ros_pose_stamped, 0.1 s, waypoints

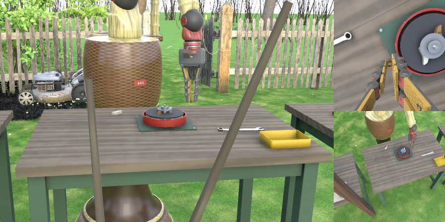R 583 33 106, 7 -1 -100, -68 -73 -4, 11. Base. Camera 1823 -776 455, -84 48 -27, 49 87 2
pose: {position: {x: 0.5830, y: 0.0335, z: 0.1063}, orientation: {x: -0.929, y: 0.367, z: -0.033, w: 0.009}}
gripper: {position: 0.0108}
base: {forward: 0.0000, left: 0.0000, turn_left: 0.000}

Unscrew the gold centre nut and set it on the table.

pose: {position: {x: 0.6003, y: 0.0697, z: 0.0323}, orientation: {x: -0.948, y: 0.318, z: 0.001, w: -0.003}}
gripper: {position: 0.0060}
base: {forward: -0.0002, left: 0.0001, turn_left: 0.000}
